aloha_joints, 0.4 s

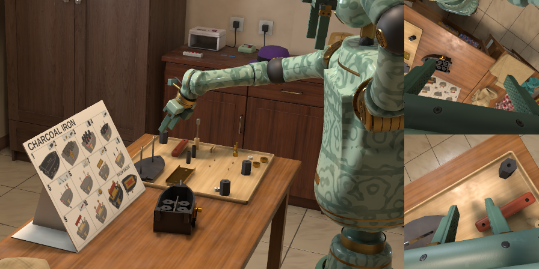R joints 60 57 -60 84 68 -80 -96, 592 -462 883, 43 -25 -87, -55 -84 -3, 42. L joints -5 131 74 110 -88 146 -172, 243 227 1352, 5 -1 -100, -1 100 -1, 110. Torso joints 324. Base. Camera 499 1714 1635, -1 -94 -33, -100 -1 6
[-0.080, 2.288, 1.286, 1.914, -1.528, 2.552, -3.002, 1.00, 1.041, 0.996, -1.043, 1.458, 1.192, -1.400, -1.667, 0.39, 0.324, 0.000, 0.000, 0.000]

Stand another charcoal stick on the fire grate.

[-0.079, 2.288, 1.286, 1.914, -1.529, 2.553, -3.004, 1.00, 1.086, 0.961, -1.005, 1.101, 1.206, -1.268, -1.928, 0.39, 0.324, 0.000, 0.000, 0.000]
